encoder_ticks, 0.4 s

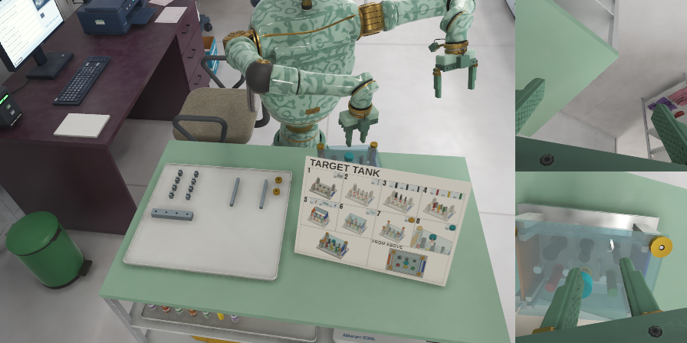R joints 114 6 -105 89 134 -91 105, 456 27 148, -1 1 -100, -1 100 1, 38. L joints 132 85 -107 127 119 -102 74, 428 378 231, 38 0 -92, 0 100 0, 110. Torso joints 308. Base. Camera 1312 -477 1056, -67 13 -73, 28 96 -8
3344,2119,848,3064,3571,1009,3246,38,3554,3013,826,3496,3401,888,2893,110,308,0,0,2048

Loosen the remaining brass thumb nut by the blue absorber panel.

3340,1986,839,2926,3601,1021,3336,38,3553,3013,827,3496,3401,889,2893,110,308,0,0,2048
